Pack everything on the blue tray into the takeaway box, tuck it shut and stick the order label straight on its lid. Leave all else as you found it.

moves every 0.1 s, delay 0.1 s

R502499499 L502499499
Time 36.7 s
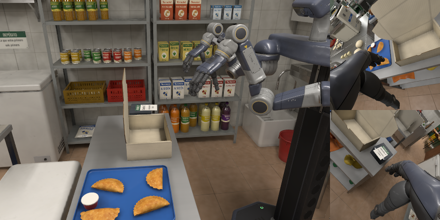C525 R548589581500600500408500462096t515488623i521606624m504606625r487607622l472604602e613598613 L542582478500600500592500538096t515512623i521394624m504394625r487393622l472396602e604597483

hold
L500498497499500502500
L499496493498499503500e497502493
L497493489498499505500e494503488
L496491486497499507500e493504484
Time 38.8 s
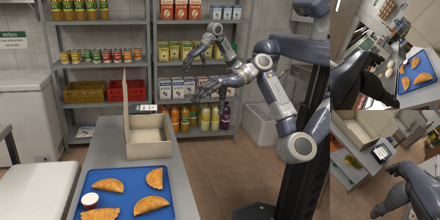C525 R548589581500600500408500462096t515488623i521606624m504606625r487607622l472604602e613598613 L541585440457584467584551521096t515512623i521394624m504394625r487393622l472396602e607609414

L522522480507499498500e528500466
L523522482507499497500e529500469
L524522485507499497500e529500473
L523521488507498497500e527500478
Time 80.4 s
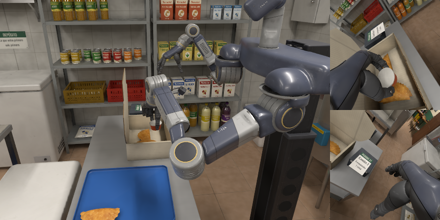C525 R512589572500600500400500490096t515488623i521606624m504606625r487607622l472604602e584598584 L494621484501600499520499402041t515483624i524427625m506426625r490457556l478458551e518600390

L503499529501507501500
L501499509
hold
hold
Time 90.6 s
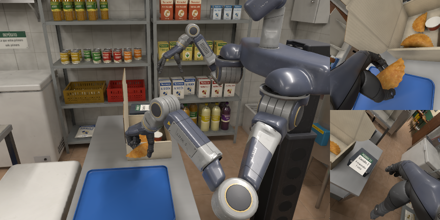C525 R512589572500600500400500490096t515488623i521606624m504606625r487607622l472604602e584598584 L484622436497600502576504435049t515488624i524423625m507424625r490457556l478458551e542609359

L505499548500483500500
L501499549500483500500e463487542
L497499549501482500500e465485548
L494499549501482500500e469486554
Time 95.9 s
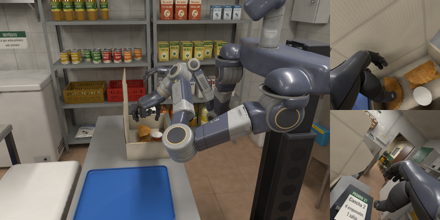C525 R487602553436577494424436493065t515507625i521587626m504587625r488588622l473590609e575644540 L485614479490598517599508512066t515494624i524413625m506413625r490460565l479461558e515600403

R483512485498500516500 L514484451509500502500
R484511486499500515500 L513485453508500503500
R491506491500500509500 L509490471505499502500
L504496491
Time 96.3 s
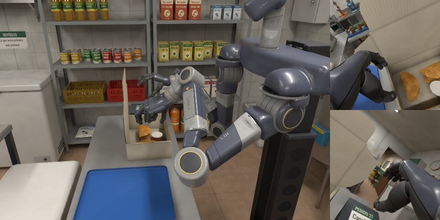C525 R478607547420559492441420494066t515507625i521587626m504587625r488588622l473590609e577649519 L491607459486594530598510514065t515494624i524413625m506413625r490460566l478461560e523606383

R501500501
hold
hold
hold
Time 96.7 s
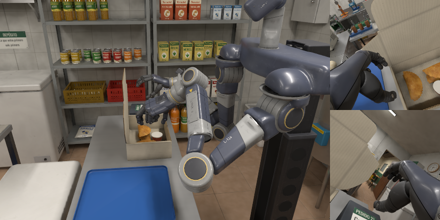C525 R477607547419558492443418494066t515507625i521587626m504587625r488588622l473590609e578649517 L492606457485594531598511515065t515494624i524413625m506413625r490460566l478461560e524607382

R502498498
R502498498
hold
hold
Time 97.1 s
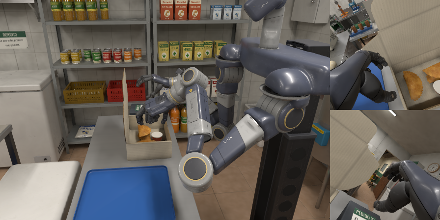C525 R477607546419558492443418494066t515507625i521587626m504587625r488588622l473590609e578649517 L492606456485594531598510515065t515494624i524413625m506413625r490460566l478461560e524607382

hold
B497499500
B488495500
B474489500
B460484500
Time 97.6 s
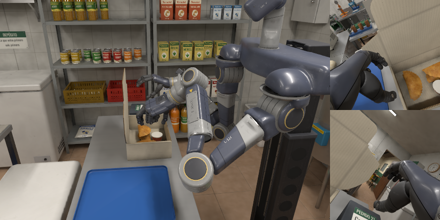C525 R478607546419558492442419494066t515507625i521587626m504587625r488588622l473590609e580649518 L492606457486594531598510515065t515494624i524413625m506413625r490460566l478461560e526607383

B452480499
B449479499
L500501502500500500500 B450481497
B457484499
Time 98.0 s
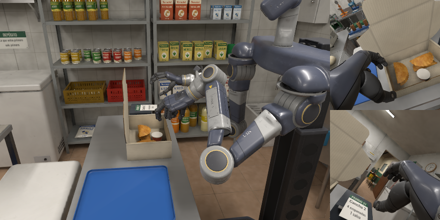C525 R496606555419558492442419493066t515507625i521587626m504587625r488588622l473590609e598649527 L510606465486594532598510515065t515494624i524413625m506413625r490460566l478461560e543606394

B470487500
R500504503499500500500 B485493501
hold
hold
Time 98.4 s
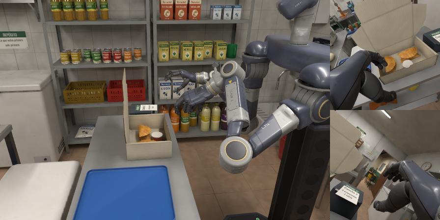C525 R513606565418557492444418495066t515507625i521587626m504587625r488588622l473590609e612649534 L527604475485594531598511514065t515494624i524413625m506413625r490460566l478461560e556606403

R500502500
hold
hold
hold
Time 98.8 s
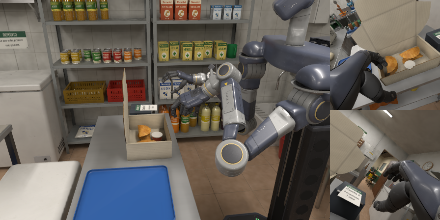C525 R510606563418557492443418495066t515507625i521587626m504587625r488588622l473590609e611649533 L524606473486594531598510514065t515494624i524413625m506413625r490460566l478461560e555606402

hold
hold
hold
R500500501499500499500 L499498500
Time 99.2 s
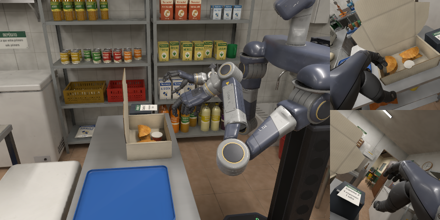C525 R511606563418557492443418495066t515507625i521587626m504587625r488588622l473590609e611649534 L525605473485594531598510514065t515494624i524413625m506413625r490460566l478461560e555606402

R488494496496498494500 L485490492502500501500
R474489490493495488500 L468483483504500502500
R467487487492495486500 L459479479505500502500
R469487488492496487500 L461480481505500501500e511500477
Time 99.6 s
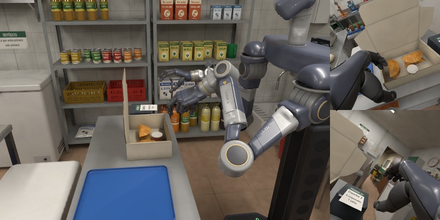C525 R505604560424564486436423497066t515507625i521587626m504587625r488588622l473590609e608647547 L517601469484593534598511515065t515494624i524413625m506413625r490460566l478461560e557605398

R482491494495498492500 L478488489503500501500
R495497499498500497500 L495496497
hold
hold
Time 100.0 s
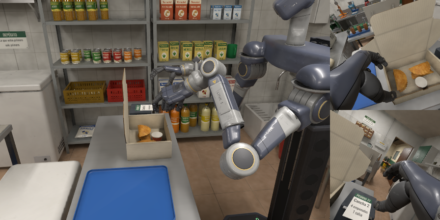C525 R496600556434572478426432499066t515507625i521587626m504587625r488588622l473590609e600641563 L506596464484591539598511515065t515494624i524413625m506413625r490460566l478461560e558604394

hold
hold
R501503504 L501501504
R502503505 L501501505
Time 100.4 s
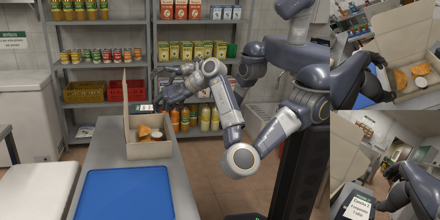C525 R496600556434572478426432500066t515507625i521587626m504587625r488588622l473590609e600641563 L506596464483591539598512515065t515494624i524413625m506413625r490460566l478461560e558604394

R502504506 L502501505
R501504505 L502501504
hold
hold
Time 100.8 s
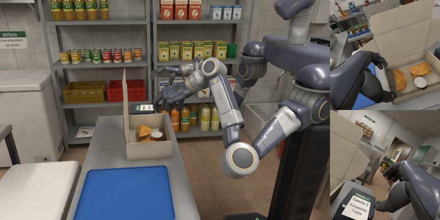C525 R496601557434572478427432500066t515507625i521587626m504587625r488588622l473590609e600642563 L506596465483591539598512515065t515494624i524413625m506413625r490460566l478461560e557604395

R486494494496497494500t500501500m500498500r500498500l500498501 L483491491502501501500t500498500i500502500m500502500
R470487486492495487500t500504500i500496500m500495500r500495500l500493501 L464482481504501501500t500495500i500506500m500505500
R464485485491495485500m500495500r500495500l500494500 L457479476505500501500t500495500m500505500e504493487
R465486486491496485500t500504500i500496500m500495500r500495500 L458480478505500502500t500495500i500505500m500505500e502492490
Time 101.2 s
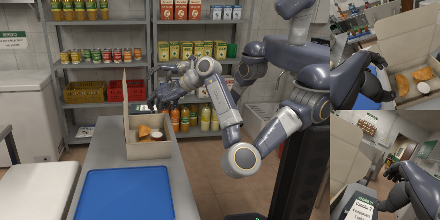C525 R490598554442576472420439500063t515508625i521587626m504585625r488586622l473587610e592635571 L499592461483589541598512515061t515492624i524416625m506415625r490460566l478461560e558602393

R468486487492496486500t500504500i500496500m500495500r500495500l500497500 L463481479505500503500t500496500i500505500m500505500e501494494
R470487488492495486500t500504500i500495500m500495500r500495500l500494500 L466486479506500502500t500496500i500505500m500505500e501497496
R472489489491495486500t500504500i500495500m500495500r500495500 L466494477506500502500t500496500i500505500m500505500e502500496
R472491488491496486500t500504500i500495500m500495500r500495500l500496500 L466504474505500502500t500496500i500505500m500505500e504504496
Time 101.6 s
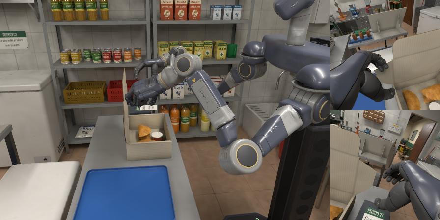C525 R475592547463583458409459501052t515513625i521581626m504579625r488579622l473581609e573619580 L481584451481585549598513515049t515486624i524423625m506422625r490460566l478461560e557598391

R467492483491496486500t500504500i500495500m500495500r500495500l500495500 L472517476505500502500t500496500i500505500m500505500
R464494478492495486500t500504500i500494500m500495500r500495500l500495500 L480527482504499502500t500496500i500505500m500505500
R474503478494496490500t500504500i500494500m500495500r500495500l500495500 L490528495t500496500i500505500m500505500
R487512482496499494500t500505500i500494500m500495500r500495500l500495500 L497525509501500501500t500496500i500504500m500505500
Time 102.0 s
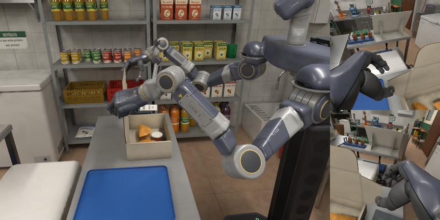C525 R461588538485582445402480498040t515518625i521574626m504572625r488573622l473574609e557603577 L468590440479581555598514516038t515481624i524429625m506428625r490460566l478461560e559602390

R497519486t499505500i500494500m500495500r500495500l500495500 L501523518t500496500i500505500m500505500
R502520488499500500500t499505500i500494500m500495500r500495500l500495500e495507489 L501521518t500496500i500505500m500505500
R503514492t500505500i500494500m500495500r500495500l500495500 L501513512t500495500i500505500m500505500
Rt500506500i500494500m500495500r500495500l500495500 Lt500495500i500505500m500505500
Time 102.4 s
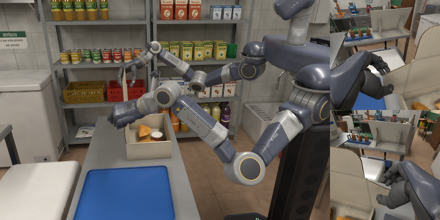C525 R458594530490581442401486497027t515524625i521566626m504566625r488566622l472568609e554604573 L466600445479580556598515516027t515477624i524435625m506434625r490460566l478461560e561609393

Rt500506500i500493500m500495500r500495500l500495500 Lt499495500i500505500m500505500
Rt500506500i500493500m500495500r500495500l500495500 Lt499495500i500505500m500506500
Rt500506500i500493500m500495500r500495500l500495500 Lt500495500i500505500m500506500
Rt500506500i500493500m500495500r500495500l500495500 Lt500495500i500505500m500506500
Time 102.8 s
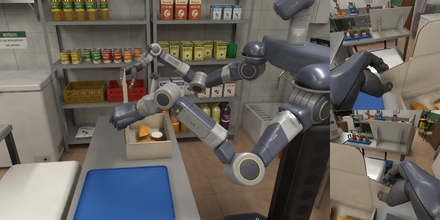C525 R458596530490581442401485497013t515531625i521558626m504559626r488560622l472561609e555605573 L466601446479580556598515516014t515471624i524441625m506441626r490460566l478461560e561610393

Rt500506500m500494500r500495500l500495500 Lt500495500i500505500m500506500
Rt500506500i500496499m500494500r500494500l500495500 Lt500495500i500505500
Lt500495500
R502501501500501500500t501509497i500492498m500499499r500494500l501494500 L503500502499499499500t500498499i499501499
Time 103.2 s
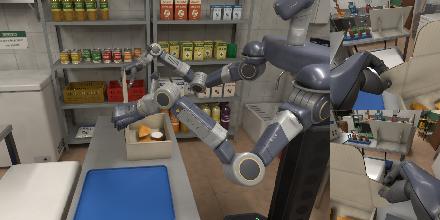C525 R458596530490581442401485497001t515537625i521552626m504553626r488553622l472555609e555605573 L466601446479580556598515516002t515465625i524447626m506448626r490460566l478461560e561610393

R505501501500508498500t502517493i499488496m500498497 L506500503500492498500t501491497i498504498m499505497r500500499l500500499
R508501501499515495500t502523490i498485494m500496496r501496498 L510500505501485496500t502484494i498508497m499509495r500500497l501500497
R509501500499517495500i498487495m500496498r501495497 L512500505502483495500t502479492i498510496m499511494
R509501500499518495500t503522491r501494497 L512500506502482495500r500500497l501499497e496497504
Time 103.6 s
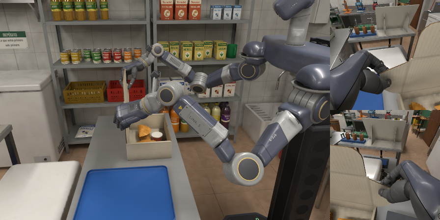C525 R459596530486581443401489508000t515538625i521550626m504552624r487551623l473549609e556606574 L468601446475581553595511528000t515463624i523449625m506449625r490460565l479461558e561610394

R509501500499518494500r501494497 L512500508502482495500m499512494r500500497
R509501499499518494500i499489496 L512500509502483495500r500500497l500500498
R508501497498518494500 L511500511503483494500t504480492m498513493r500500497l500500498
R508501496496517494500 L510500512504483494500
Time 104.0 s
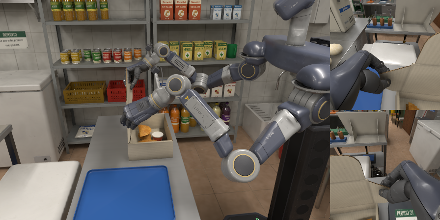C525 R462596530478582447406497535000t514537625i521549625m504551625r487553623l473549609e557607574 L472602447467581548585503553000t514462624i524451625m509448626r490460561l479460555e559609397

R508501495495517494500e486490489 L510500513505484495500r500499497l500499498
R508501494495517493500 L510500514506484495500
R508501494495517493500 L509501514506483494500
R507501494495517494500 L508501514505483495500t506480492r500499499l500499498
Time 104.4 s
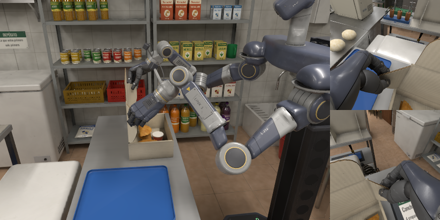C525 R465596528471581449419507558000t514538624i521550626m504551625r487551622l473549609e555605573 L475601450461581545568492573000t513462624i524450625m505448626r490459558l479459553e555607404

R507501493495517495500 L507501515506483496500e493494514
R506501493495517496500 L505501515506483497500
R506501492494517497500i499487495m501498499r501496498 L504501515506483498500r499499499
R506501492494517497500 L504501515506483498500
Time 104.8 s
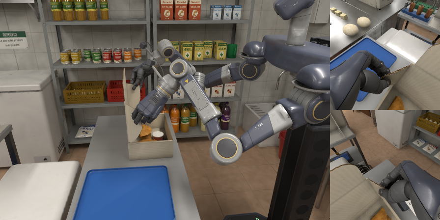C525 R466596526463580452438517577000t515538625i521551626m504551624r488550622l473549609e551604569 L478601454454579540546482587000t514462624i524450625m505449625r490458557l478458551e552605412

R506501492494517497500 L505501515506483498500
R506501492494517497500 L504502515506483499500
R507502491493516499500e487493480 L505502515506483501500
R508503491493516502500 L506504515506484503500
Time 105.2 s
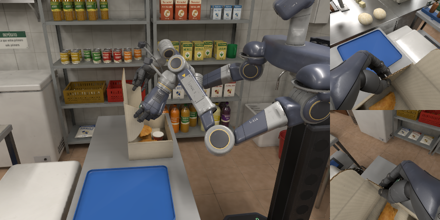C525 R468596524453577457462526589000t515537625i521551626m505551624r488550622l473549609e547603563 L479601458446577533521474594000t514463624i524450625m505449625r490458556l478458551e550603421

R512505493494512506500 L509506514505488507500
R517508495495507510500 L512509512504492511500
R521511498496503514500 L515513510502497515500e513526487
R523514499496499517500 L517516508500501518500
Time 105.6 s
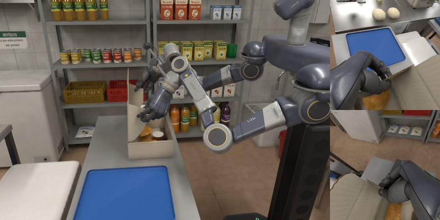C525 R472597522438569462477530593000t515537625i521551626m505552625r488551622l473549609e549608561 L482603461432569524504470595000t514464624i524450625m505448625r490458556l478458551e551606427

R523516500497496518500 L518518506499504518500
R522518501498495518500 L517520506499505518500e530539479
R520520501499496518500e543537500 L515522505498505518500e537544485
R519522501500496518500e549536495 L514523505497504518500e544545489
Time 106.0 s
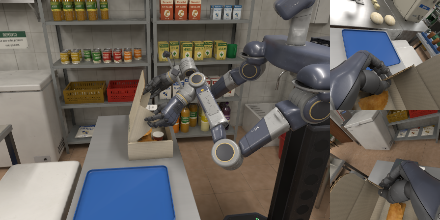C525 R481601523422549460469525592000t516537625i521551626m505552625r488550622l473549609e565625565 L489608462416549523512475596000t514464624i524450625m505448625r490458556l478458551e559619421

R518524501500496518500e556537487 L512524505496504518500e549543492
R517524501501496517500e561534477 L511524504495504517500e548535490
R514521501501497513500e550524473 L508520504496503513500
R511519501501498509500e537515474 L505515504497503509500
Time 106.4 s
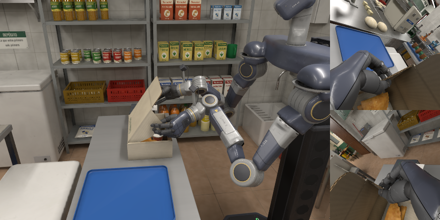C525 R488608525413527459461513591000t515537625i521551626m505552625r488550622l473549609e593642560 L494615462407527523520487597000t514463624i524450625m505449625r490457556l478458551e577636419

R510517501501498507500m499498500r500496498e529509478 L504514504497503507500
R510516502502498507500e523504490 L503513503497502507500
R508512501502497507500e514501496 L503511504497502505500
R506508500 L502508504498502502500
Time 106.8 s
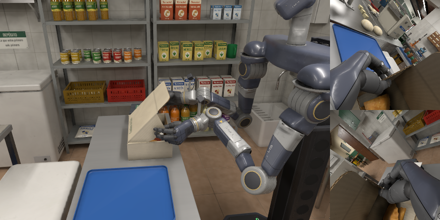C525 R491613525410516459459506591000t515537625i521551626m504552625r487550622l473549609e611647549 L496619461404515524523494597000t515463624i524450625m505449625r490457556l478458551e585640416

hold
hold
hold
Rt501513495i499493497m500499499r501498499
Rt500501500i500499500m500499500r500499500
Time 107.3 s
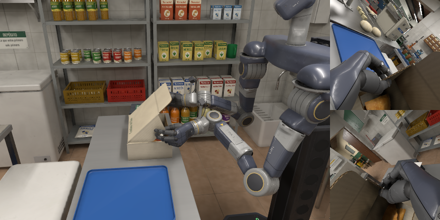C525 R492613525410513458458504591000t515537625i521551626m504552625r487550622l473549609e613646551 L497620461404512524523496597000t515463624i524450625m505449625r490457556l478458551e587641415

Rt500499500i500501500m500501500r500501500l500501500
R504504500500499500500t500498500i500504501m500503500r500503500l500503500
Rt500497499i500504500m500505500r500505500l500504500
Rt500494499i500511500m500508500r500510500l500508500
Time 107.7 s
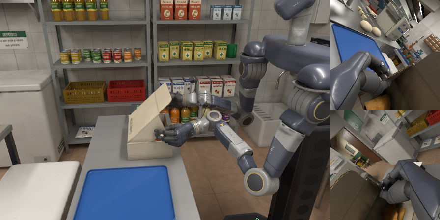C525 R492613525410513457458504590003t515535625i521552626m504553625r487551622l473550609e613646551 L497620461404512524523496597000t515463624i524450625m505449625r490457556l478458551e587641415

Rt500492499i500517499m500511500r500509499l499517500
Rt500496500i500517497r500509500l500514500 L500503504
Ri500508498r500506500l500509500
Ri500499500
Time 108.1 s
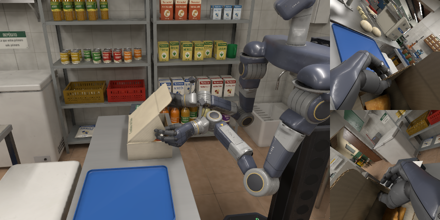C525 R492614524411513457457504590023t515528624i521567625m504564625r487562621l472565609e613646551 L497620461404513524524496597000t515463624i524450625m505449625r490458556l478458551e587641416

R509502504i500495501
R518501505500500501500
R524500508e505492522
R522498513502498500500
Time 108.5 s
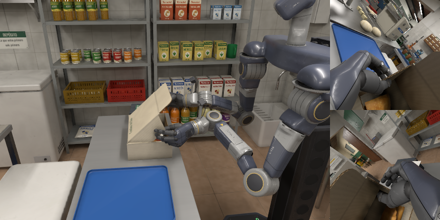C525 R494614524411513457457504590023t515528624i521566625m503566625r487566621l472568609e614645555 L497620461404513524524496597000t515463624i524450625m505449625r490457556l478458551e587641416

R515495518505496498500
R503488524509494496500
R491479528513492495500e469483531
R487470522514491495500e454470543
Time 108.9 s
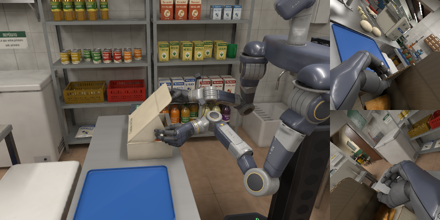C525 R500611531414520454453499588023t515528624i521565625m503566625r487566621l472568609e618637570 L497620461404513524524496597000t515463624i524450625m505449625r490457556l478458551e587641416

R489465512514490495500 Lt503478491
R491460504515490494500
R492457501515490494500e444437539
R493456499515490494500e449431530
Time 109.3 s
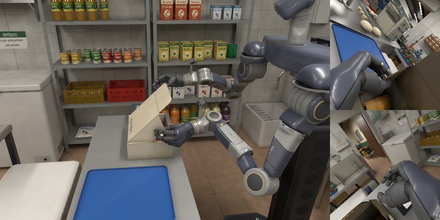C525 R495596536424538448439485578023t515528624i521565625m503566625r487566621l472568609e604619591 L497620462404513524524496597000t515463624i524450625m505449625r490457556l478458551e587641415

R493457500514491495500e456431520
R496471501509494497500
R500489502
hold
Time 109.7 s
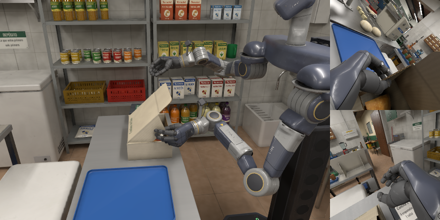C525 R492580535434554448429475566023t515528624i521565625m503566625r487566621l472568609e593594602 L497620462404513524524496597000t515463624i524450625m505449625r490457556l478458551e587641416

hold
R501502503
R501502502500500499500t500497500i500503500m501503500r500503500l500503500
R505501493505497497500t500489500i500512500m501511500r500512500l500511500
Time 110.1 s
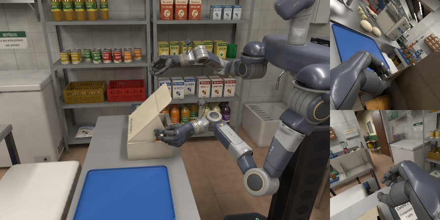C525 R492579535434554448429475565023t515528624i521565625m503566625r487566621l472568609e593593602 L497620462404513524524496597000t515463624i524450625m505449625r490457556l478458551e587641416

R510499481511493496500t500481500i500519500m500517500r501516501l500519500
R509498473514491495500t500482500i500518500m500517500r501514501e461462494
R505499469515490494500m500511500r500511500e455457489
R501501470515490493500i500504500l501502500e453459484
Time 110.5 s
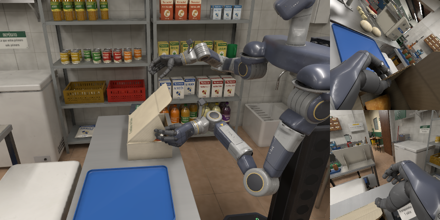C525 R495579527441565451422471555057t515511624i521583626m504582625r488581622l472586610e587585602 L497620462404513524524496597000t515463624i524450625m505449625r490457556l478458551e587641416

R498501474515490494500l500502500e456464480
R497502476515490494500e458466477
R496502475515491494500e457468473
R495502473515491494500e455472467
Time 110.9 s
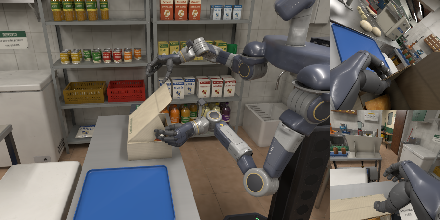C525 R494580514455580460412469536066t515506624i521587626m504587625r487588622l472589609e574570598 L497620462404513524524496597000t514463624i524450625m505449625r490457556l478458551e586641416

R495502471514490494500e454485464
R495502471514490494500e453492458
R495503471515491494500e454496455
R495503470515491494500e459491453 Lt502478492i497509496m500513493
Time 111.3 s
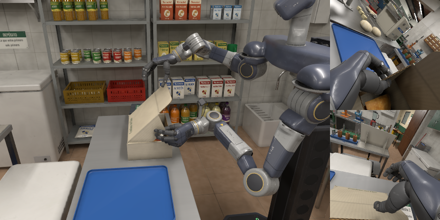C525 R492581501468591475405472516066t515506624i521587626m504587625r487588622l472589609e560562587 L497621462404513524524496597000t514463624i524450625m505449625r490458556l478458551e587641416

R496503470514490494500
R498504473513491495500
R502508478512492495500 Lm498511494
R510515487508495497500
